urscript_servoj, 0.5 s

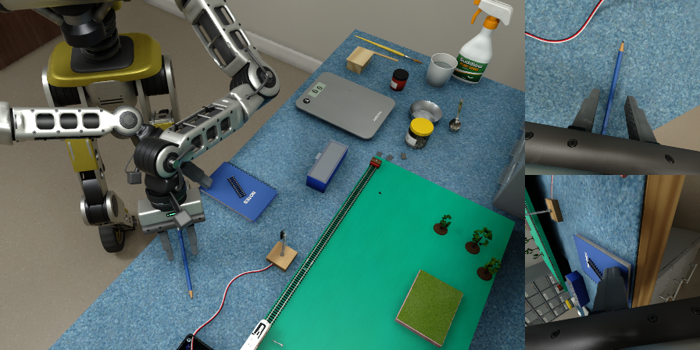R joints 74 -4 -112 92 -159 40 -19, 370 224 28, 36 68 -64, -30 -56 -77, 0. L joints 48 29 -53 93 38 -90 51, 532 162 35, 34 3 -94, 9 -100 0, 36. Torso joints 398. Camera 934 239 770, -60 12 -79, 18 98 1
servoj([1.2879, -0.0634, -1.9532, 1.6059, -2.7667, 0.6931, -0.3285]) # right
rq_move(255) # right
servoj([0.8390, 0.5117, -0.9305, 1.6152, 0.6672, -1.5645, 0.8889]) # left
rq_move(172) # left
set_torso([0.398])

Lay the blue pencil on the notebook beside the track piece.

servoj([1.2867, -0.0689, -1.9589, 1.5957, -2.7574, 0.6890, -0.3321]) # right
servoj([0.8236, 0.5024, -0.9388, 1.5715, 0.6495, -1.5190, 0.8746]) # left
rq_move(186) # left
